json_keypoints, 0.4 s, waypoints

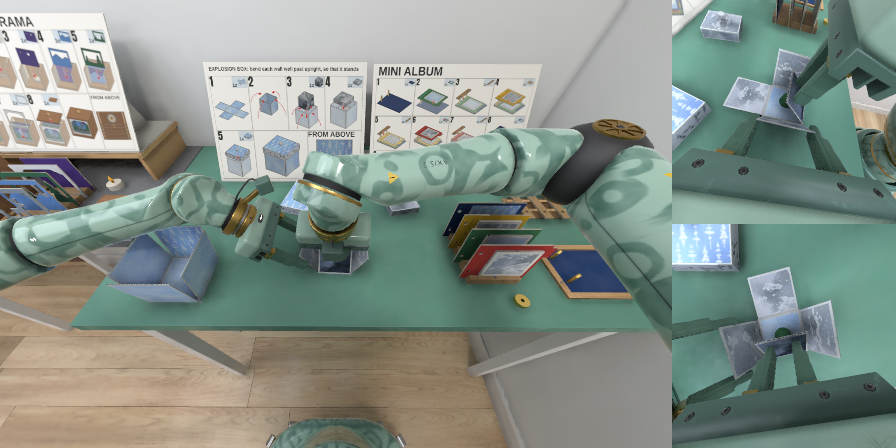R 442 2 893, 23 -1 -97, -5 -100 0, 24. L 461 67 883, -1 -77 -64, -100 2 0, 66. Base. Head 0 49. Camera 192 0 1262, 66 0 -75, 0 -100 0
{"right": {"points": [413.8, 2.8, 1009.9, 442.7, 23.4, 893.2, 440.5, -20.2, 893.1]}, "left": {"points": [462.5, 158.8, 959.4, 417.8, 67.4, 882.7, 504.1, 66.0, 882.5]}, "base": [0.0, 0.0, 0.000], "head": [-0.002, 0.849]}

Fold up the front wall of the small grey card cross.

{"right": {"points": [369.5, 4.0, 1012.6, 401.9, 24.7, 896.9, 399.8, -18.8, 896.7]}, "left": {"points": [462.4, 158.9, 959.5, 423.2, 67.3, 882.7, 498.4, 66.1, 882.6]}, "base": [0.0, 0.1, 0.000], "head": [-0.005, 0.849]}
